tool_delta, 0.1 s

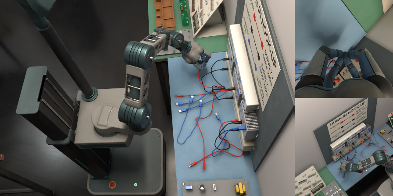R 90 1276 894, 53 85 6, 85 -52 -14, 5, tips 0 -15 154, 8 0 150, 0 9 151, -12 0 153. Base. Camera 1377, -14 87 48, 99 16 0

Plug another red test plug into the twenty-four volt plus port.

R498525518473480524495t500521486i475500479m500473478r531500474 B500500500
